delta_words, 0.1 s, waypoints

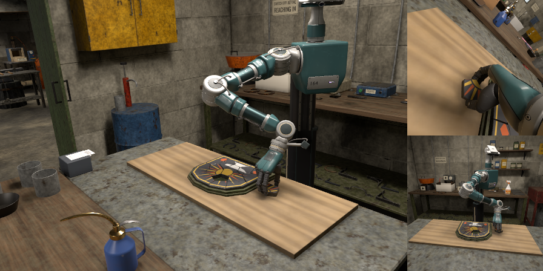R 214 599 1116, 0 100 0, -77 0 -64, 50, tips 15 14 124, 25 82 125, 5 77 125, -10 40 60, -21 40 54. Base. Camera 636, -2 32 95, 100 6 0

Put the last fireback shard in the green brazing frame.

R left 1 up 8 near 1 tipaway 0 close 14t503538489i497478496m500482495r500501497l500501498 B500500500
